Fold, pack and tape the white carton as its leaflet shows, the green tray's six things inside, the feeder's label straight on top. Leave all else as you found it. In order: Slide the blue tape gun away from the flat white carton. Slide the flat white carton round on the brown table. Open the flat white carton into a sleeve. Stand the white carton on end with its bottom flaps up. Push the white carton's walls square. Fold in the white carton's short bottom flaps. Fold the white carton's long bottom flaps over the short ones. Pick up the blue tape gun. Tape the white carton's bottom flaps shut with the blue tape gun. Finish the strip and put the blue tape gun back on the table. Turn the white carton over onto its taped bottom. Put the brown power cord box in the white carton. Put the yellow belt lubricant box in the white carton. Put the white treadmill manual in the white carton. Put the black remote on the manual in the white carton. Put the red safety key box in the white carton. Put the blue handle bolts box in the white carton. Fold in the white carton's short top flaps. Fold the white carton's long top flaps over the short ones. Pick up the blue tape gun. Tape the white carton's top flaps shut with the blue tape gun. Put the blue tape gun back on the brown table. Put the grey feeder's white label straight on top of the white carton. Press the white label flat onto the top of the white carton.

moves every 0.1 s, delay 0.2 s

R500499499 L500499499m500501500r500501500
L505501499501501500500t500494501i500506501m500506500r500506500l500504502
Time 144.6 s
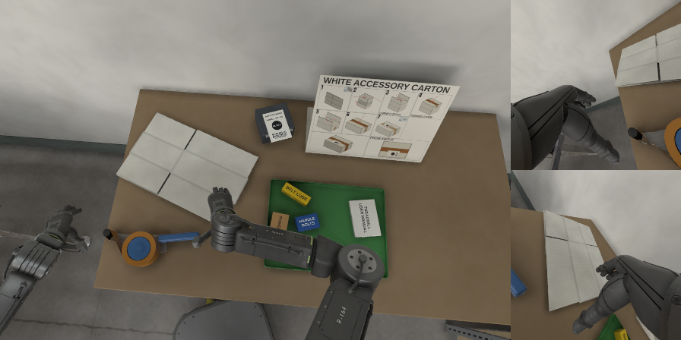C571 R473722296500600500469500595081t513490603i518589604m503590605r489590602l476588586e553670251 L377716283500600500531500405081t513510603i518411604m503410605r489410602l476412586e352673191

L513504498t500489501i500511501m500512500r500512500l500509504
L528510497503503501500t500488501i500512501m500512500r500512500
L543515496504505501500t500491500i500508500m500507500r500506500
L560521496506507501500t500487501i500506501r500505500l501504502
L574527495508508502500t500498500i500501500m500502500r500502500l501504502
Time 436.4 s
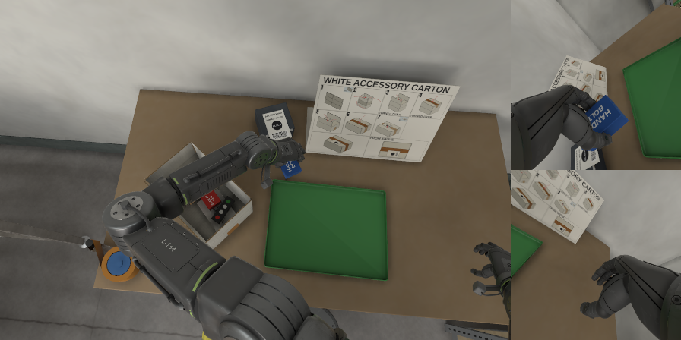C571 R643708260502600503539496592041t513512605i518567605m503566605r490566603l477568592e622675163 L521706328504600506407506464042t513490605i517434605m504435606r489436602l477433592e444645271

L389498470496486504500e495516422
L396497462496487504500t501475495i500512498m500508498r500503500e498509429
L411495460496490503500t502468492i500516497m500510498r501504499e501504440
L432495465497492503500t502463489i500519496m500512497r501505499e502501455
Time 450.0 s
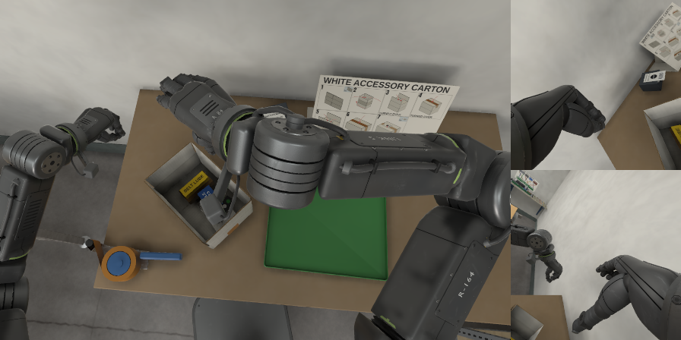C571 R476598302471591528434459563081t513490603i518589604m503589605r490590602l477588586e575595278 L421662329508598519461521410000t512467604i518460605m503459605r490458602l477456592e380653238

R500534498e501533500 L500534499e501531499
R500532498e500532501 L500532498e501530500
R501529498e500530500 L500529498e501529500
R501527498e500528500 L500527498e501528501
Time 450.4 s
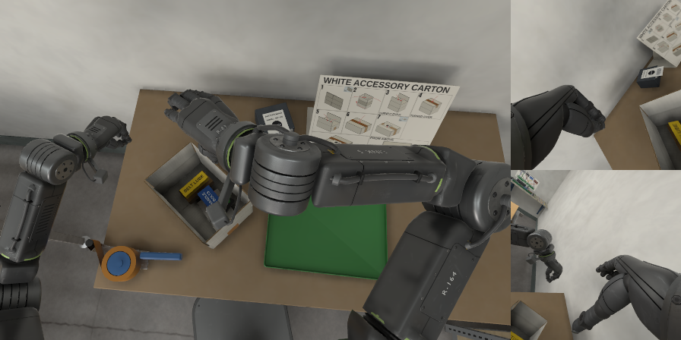C571 R476608302471591528434459564081t513490603i518589604m503589605r490590602l477588586e575604278 L421672330509598519461521410000t512467604i518460605m503459605r490458602l477456592e380661238

R501527499e500528500 L501527499e501528501
R500527499e499529501 L501527499e501528501
R500526499e499528501 L501526499e501527502
R500526499e499528501 L500526499e501527502
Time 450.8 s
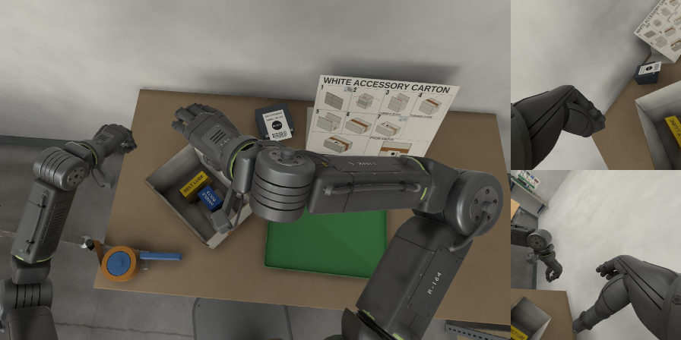C571 R476617302471591528434459564081t513490603i518589604m503589605r490590602l477588586e575613278 L421681329508598519461521410000t512467604i518460605m503459605r490458602l477456592e380671238

R500527498e500528500 L500527499e501527501
R500526498e500528500 L500526499e500527501
R500528498e500529500 L500528499e501528501
R500527499e499529500 L500526499e501528501
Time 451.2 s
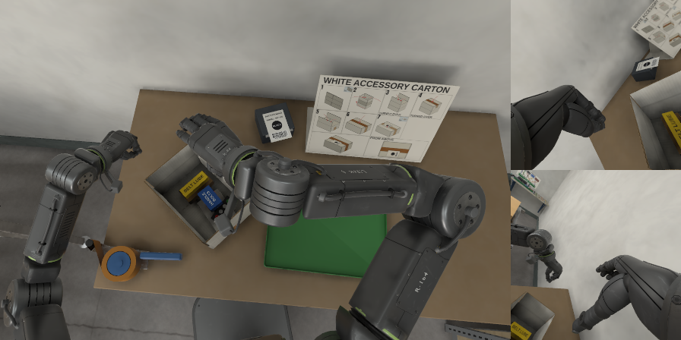C571 R476625302471591528434459564081t513490603i518589604m503589605r490590602l477588586e575622278 L421689329508598519461521410000t512467604i518460605m503459605r490458602l477456592e380679238

R500525499e499528501 L500525499e501527502
R501521499e498525500 L500521499e500525503
R501514498e499519500 L501514498e500519503
hold
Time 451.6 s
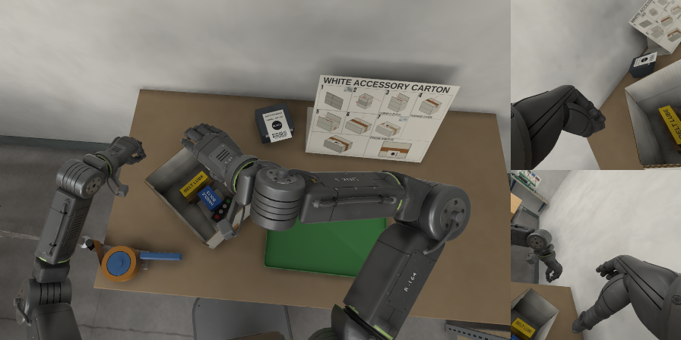C571 R476634302471591528434459564081t513490603i518589604m503589605r490590602l477588586e575631278 L421698330508598519461521410000t512467604i518460605m503459605r490458602l477456592e380688238

R500503498
L500500499
L500500499
hold
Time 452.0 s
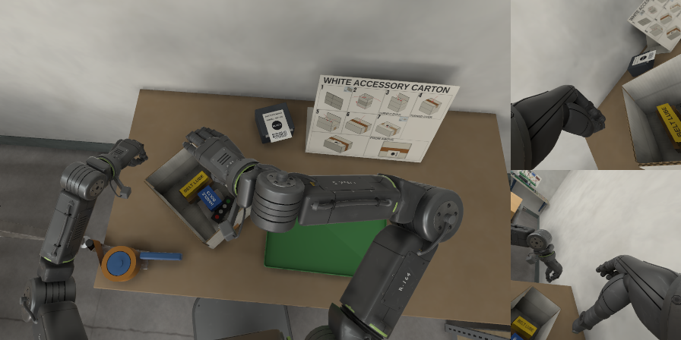C571 R476636302471591528434459564081t513490603i518589604m503589605r490590602l477588586e575635278 L421700329508598519461521410000t512467604i518460605m503459605r490458602l477456592e380693238

hold
R500507499 L500502499
R501517499 L500504499
R501533499 L500506499
R501548499 L501507499
R501564499 L501508499i500499500
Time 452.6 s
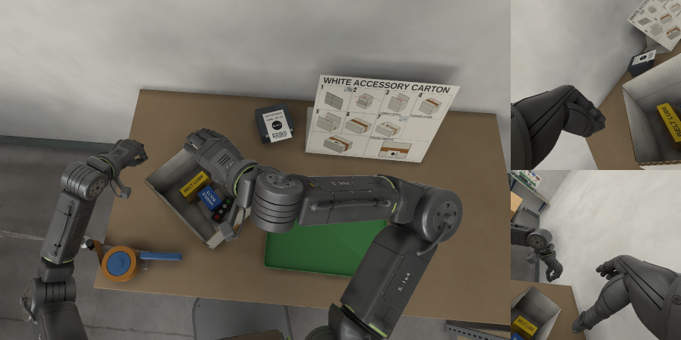C571 R476639302471591528434459564081t513490603i518589604m503589605r490590602l477588586e575636278 L421701329508598519461521410000t512467604i518460605m503459605r490458602l477456592e380693238

R501577498e512540496 L501509499
R501584498 L501510499
R501587497 L500511499500501500500
R502588497 L500511499
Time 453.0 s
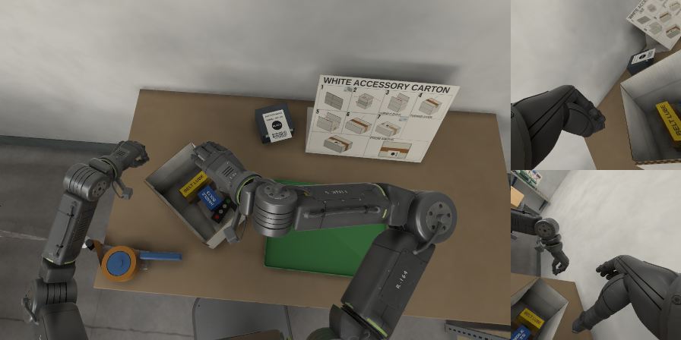C571 R477656302471591528435459564081t513490603i518589604m503589605r490590602l477588586e578646277 L421704329509598519461521410000t512467604i518459605m503459605r490458602l477456592e380694237

R502587497 L500510499
R502581497e503544488 L501509498
R501572497e502538489 L501508498
R501556497e500529491 L500507499
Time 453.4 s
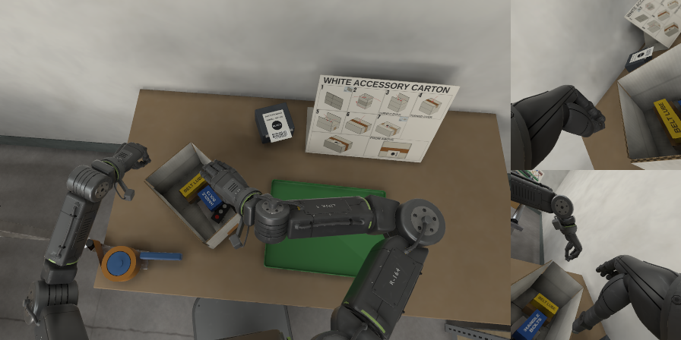C571 R477684302471591528434459564081t513490603i518589604m503589605r490590602l477588586e581661275 L421707330509598519460521411000t512467604i518459605m503459605r490458602l477456592e381695236

R501541498e499521493 L500506499
R501524498 L500505499
hold
hold
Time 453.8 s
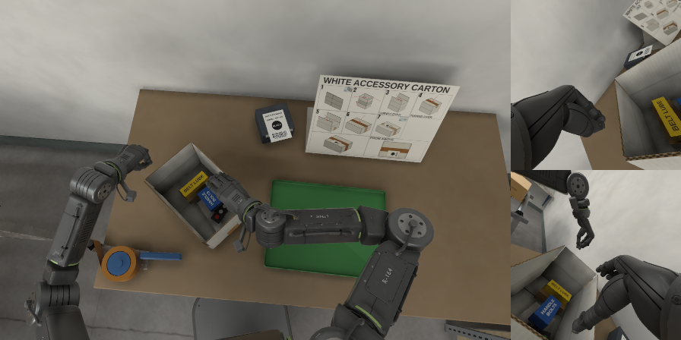C571 R477704302471591528434459563081t513490603i518589604m503589605r490590602l477588586e581672271 L422710329509598519460521411000t512467604i518459605m503459605r490458602l477456592e381696236

R500501499
hold
hold
hold
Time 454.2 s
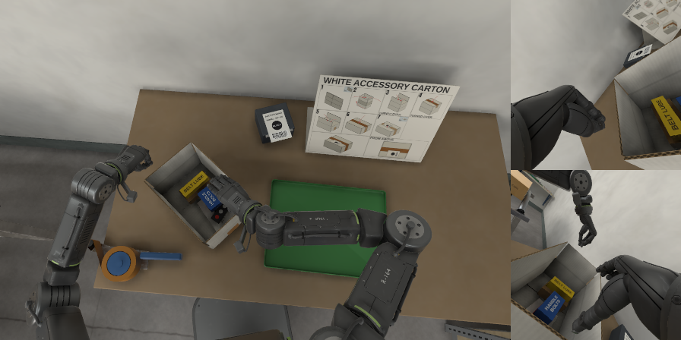C571 R477707302471591528434459564081t513490603i518589604m503589605r490590602l477588586e581673271 L422711329509598519460521411000t512467604i518459605m503459605r490458602l477456592e381696235

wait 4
Lt500498499i501496501
Lt500508501i501490503m500492502r499497501l499500500
Lt499525502i501468503m499481504r499487504l497493501
Lt499532502i501457500m500464503r499468504l496481502
Lt500536498i500460496m500459498r500460500l497467498
Lt501524497i499475495r501468498l502468495
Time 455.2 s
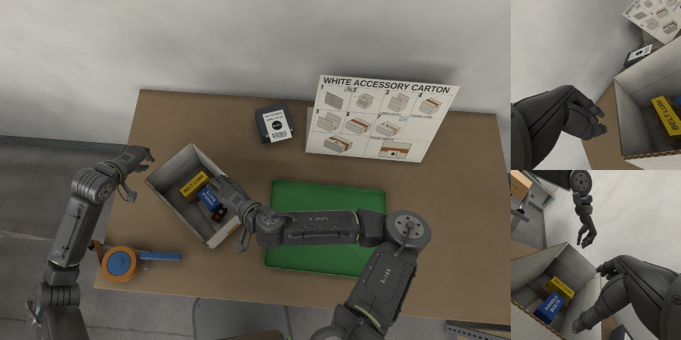C571 R477707302471591528434459564081t513490603i518589604m503589605r490590602l477588586e581673271 L422711329509598519460520411022t512480606i519443608m503448608r489451605l475453593e381696235

Lt501515497m500484497l502478494
Li499494498m500494499r501491497l502490496
Lt501502500i499496499r500495498l501493496
Rt500499500i500502500
